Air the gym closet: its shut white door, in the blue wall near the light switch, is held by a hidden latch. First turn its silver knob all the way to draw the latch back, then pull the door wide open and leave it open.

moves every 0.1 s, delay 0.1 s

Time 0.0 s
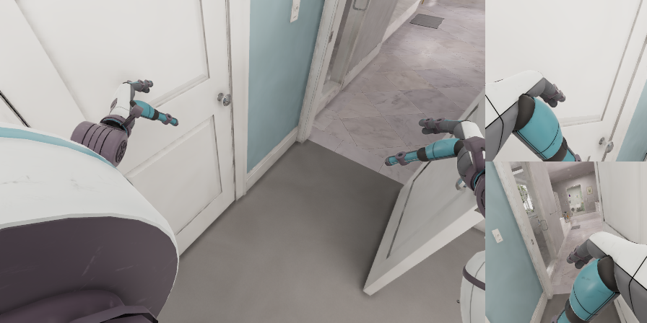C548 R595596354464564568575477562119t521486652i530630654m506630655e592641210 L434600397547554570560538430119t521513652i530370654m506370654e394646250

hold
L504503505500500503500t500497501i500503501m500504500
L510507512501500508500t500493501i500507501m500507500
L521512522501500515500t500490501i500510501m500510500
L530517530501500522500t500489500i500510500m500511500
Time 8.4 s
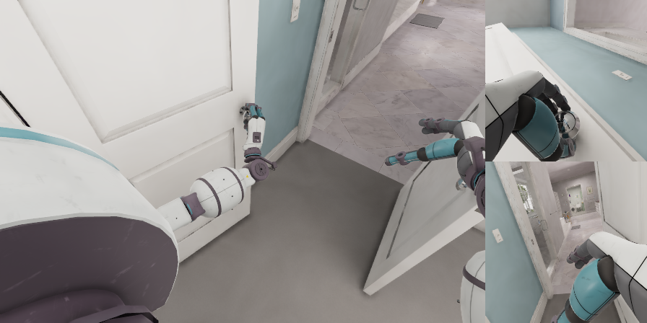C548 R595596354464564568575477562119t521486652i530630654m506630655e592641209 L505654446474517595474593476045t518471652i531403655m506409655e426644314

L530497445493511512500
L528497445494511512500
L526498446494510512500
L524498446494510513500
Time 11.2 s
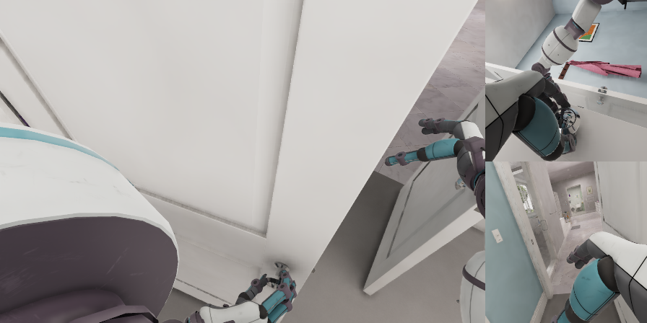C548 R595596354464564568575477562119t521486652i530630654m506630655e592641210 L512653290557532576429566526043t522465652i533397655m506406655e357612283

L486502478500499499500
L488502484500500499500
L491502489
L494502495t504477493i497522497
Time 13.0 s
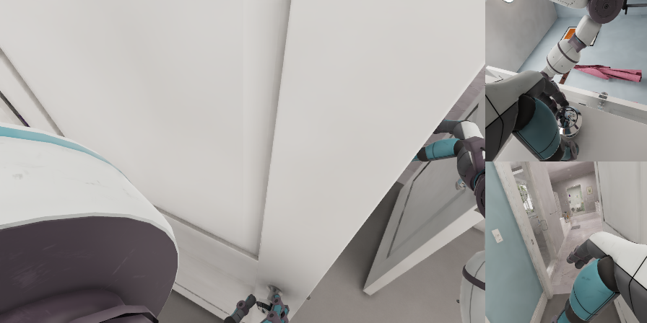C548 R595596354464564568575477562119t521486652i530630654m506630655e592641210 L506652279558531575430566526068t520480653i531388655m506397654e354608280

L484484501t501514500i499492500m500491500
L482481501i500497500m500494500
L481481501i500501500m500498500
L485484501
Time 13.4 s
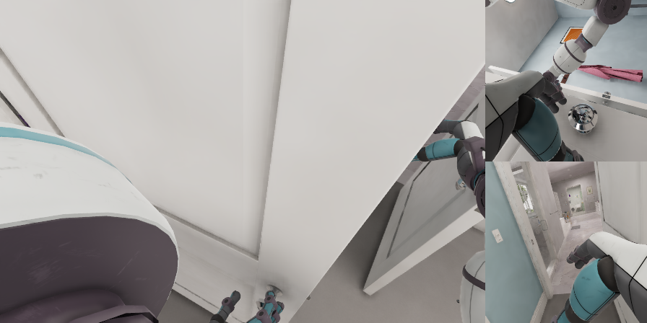C548 R595596354464564568575477562119t521486652i530630654m506630655e592641210 L498644279558532575430566526094t521497654i530379655m506387655e349598287

L490489500i500502500
L495495500i500502500
Li500502500
Li500503500
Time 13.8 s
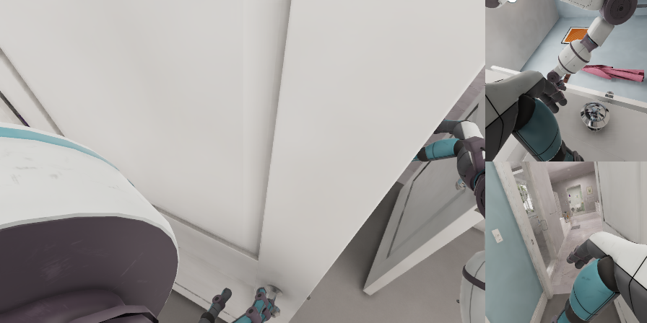C548 R595596354464564568575477562119t521486652i530630654m506630655e592641210 L495641279558532575430566526093t521498654i530382655m506387655e348594289

hold
Li500503500
Li500503500
hold
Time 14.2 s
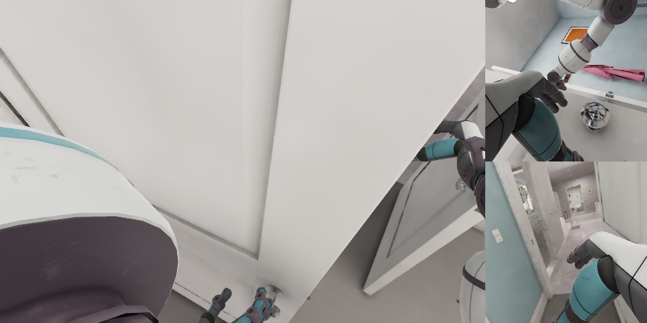C548 R595596354464564568575477562119t521486652i530630654m506630655e592641210 L495641279558531575430566526091t521498654i530385655m506387655e348594289

hold
hold
hold
hold
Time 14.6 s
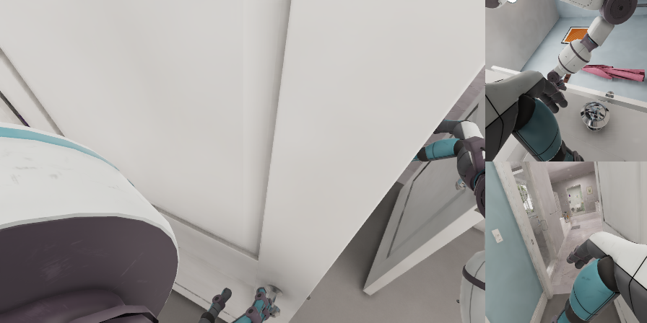C548 R595596354464564568575477562119t521486652i530630654m506630655e592641210 L495641279558531575430566526091t521498654i530386655m506387655e348594289

done
